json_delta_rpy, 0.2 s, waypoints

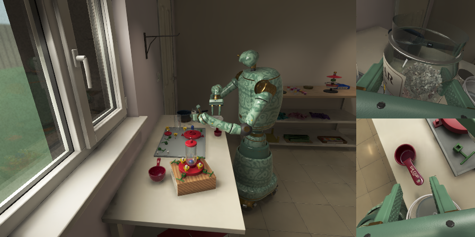R 382 57 942, 12 52 -85, 92 -38 -10, 44. L 547 60 943, 17 -96 -21, -98 -17 0, 78. Base. Camera 754 1588 1525, -4 -93 -37, -100 5 -4

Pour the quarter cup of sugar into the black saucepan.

{"right": {"position": {"x": -2.9, "y": -29.9, "z": 10.9}, "rotation": {"roll": -3.0, "pitch": 5.2, "yaw": -16.7}}, "left": {"position": {"x": -0.1, "y": -0.2, "z": 0.6}, "grip": 0.62}, "base": {"forward": -0.1, "left": 0.1, "turn_left": 0.0}}
